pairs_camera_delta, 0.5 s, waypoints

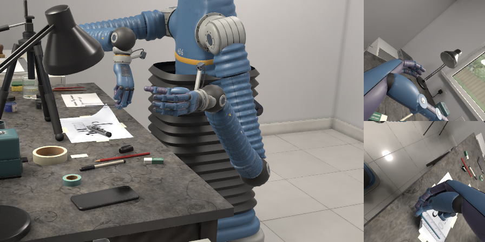R -230 -64 1873, -35 76 54, 38 65 -66, 0, tips 15 35 144, 24 49 142, 6 48 142, -9 36 58. L -82 -74 1422, -95 -9 -29, -25 -28 93, 116, tips 15 27 139, 23 -111 142, 6 -111 142, -11 -111 137. Camera 533, 4 -96 -28

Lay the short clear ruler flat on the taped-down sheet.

R: position x=-54 y=+26 z=-29 rotation rx=-14.9 ry=+4.5 rz=-4.7 thumb thumb_x=+1 thumb_y=+11 thumb_z=-1 index index_x=-1 index_y=-5 index_z=-2 middle middle_x=+0 middle_y=-6 middle_z=-3 ring ring_x=+0 ring_y=+0 ring_z=+0 | L: position x=+0 y=+0 z=+0 rotation rx=+0.0 ry=+0.0 rz=+0.0
